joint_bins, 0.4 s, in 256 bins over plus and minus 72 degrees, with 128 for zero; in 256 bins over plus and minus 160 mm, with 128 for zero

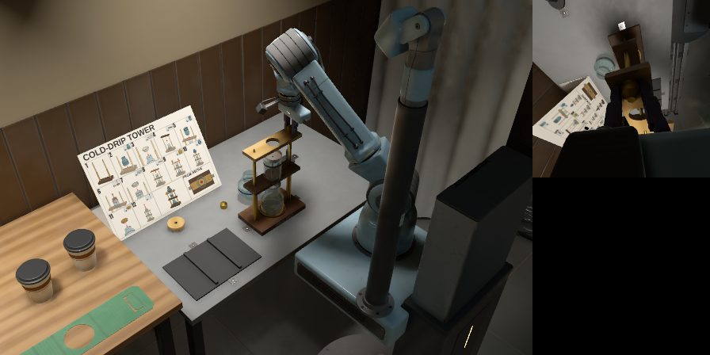R joints -29 40 -56 113 28 60 29, 512 -83 309, 1 0 -100, -100 9 -1, 24. Torso joints 575. Base. Camera -513 946 1285, 57 -52 -63, -67 -74 0

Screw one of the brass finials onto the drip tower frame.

121 138 113 128 137 139 166 0 128 128 128 128
